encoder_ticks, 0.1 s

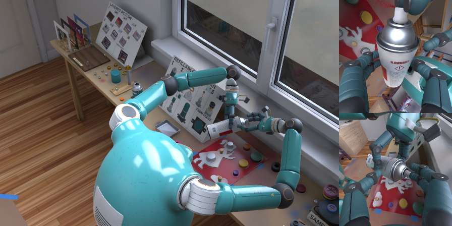R joints 71 38 -33 77 117 -76 35, 518 5 290, -19 89 -43, 98 17 -7, 60, tips 0 -39 145, 12 38 146, -12 38 146. L joints 85 40 -48 70 114 -102 101, 479 61 253, -44 -45 -78, -51 -60 62, 59, tips 0 38 145, 12 -37 147, -12 -38 147. Torso joints 466. Base. Camera -557 -831 1562, 45 58 -68, 78 -62 -1
2854,2486,1673,2927,3382,1181,2441,60,0,-39,145,12,38,146,-12,38,146,3015,2506,1499,2842,3343,886,3194,59,0,38,145,12,-37,147,-12,-38,147,466,0,0,2048

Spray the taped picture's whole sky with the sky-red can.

2830,2470,1678,2962,3384,1205,2435,45,0,-40,145,12,38,146,-12,10,140,3022,2541,1485,2882,3350,897,3212,44,0,4,134,12,-9,139,-12,-8,140,465,0,0,2048
